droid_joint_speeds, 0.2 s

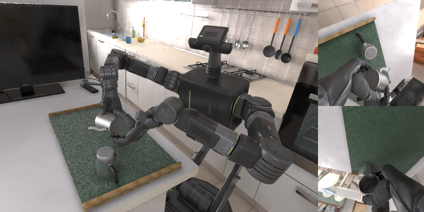R joints 128 60 -108 113 -67 42 1, 539 -133 161, 63 77 -6, -13 4 -99, 59, tips 15 10 125, 21 83 125, 4 84 125, -12 80 122, -28 79 109. L joints 98 29 -73 100 -90 55 -19, 533 -82 165, 14 -99 -6, -30 -10 95, 76, tips 15 -3 125, 21 -93 126, 4 -97 126, -13 -96 122, -27 -96 106. Torso joints 194. Base. Camera 895 447 561, -66 -60 -45, -69 72 6

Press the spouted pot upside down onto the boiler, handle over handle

[0.00, 0.00, 0.00, 0.00, 0.00, 0.00, 0.00, 0.54, 0.000, 0.000, 0.000, 0.000, 0.000, 0.000, 0.000, 0.000, 0.000, 0.000, 0.000, 0.000, 0.000, 0.000, 0.000, 0.00, 0.00, 0.00, 0.00, 0.00, 0.00, 0.00, 0.16, 0.000, 0.032, -0.004, 0.000, -0.012, -0.005, 0.000, 0.000, 0.000, 0.000, 0.000, 0.000, 0.000, 0.000, 0.000, 0.000, 0.000, 0.000, 0.00]
